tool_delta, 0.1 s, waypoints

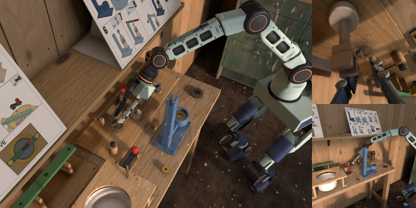R -99 933 718, -51 79 -33, 54 0 -84, 27. Base. Camera 999, 4 77 64, 100 -5 0

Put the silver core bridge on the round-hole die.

R504501518500500501500 B500501500
